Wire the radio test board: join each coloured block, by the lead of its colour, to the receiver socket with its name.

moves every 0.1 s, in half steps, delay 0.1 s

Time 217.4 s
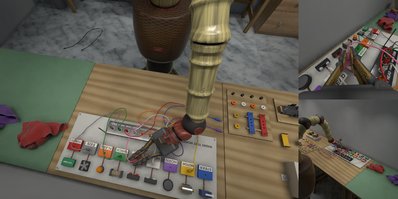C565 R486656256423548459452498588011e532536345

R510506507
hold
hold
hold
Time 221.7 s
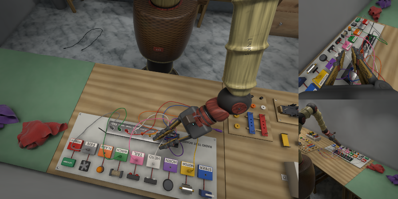C565 R514636273434570473463500593024e543507358

R608506579513546446500
R608520579508538450500
R605532580504532452500
R605538580500528454500
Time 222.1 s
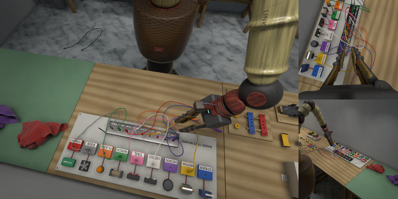C565 R535637288458591497493501600024e544499363

R605544577499524456500
R600546574498522460500
R592548568498520464500
R577548558498516472500
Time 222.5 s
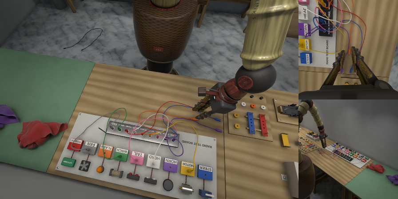C565 R556645303485599501510501599024e546496367

R562544548499510480500
R542532531499506487500
R525520520500504493500
R510508510
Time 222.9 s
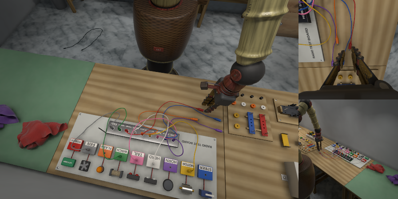C565 R569654313498600500518500598024e550498368

R501502506
hold
hold
hold
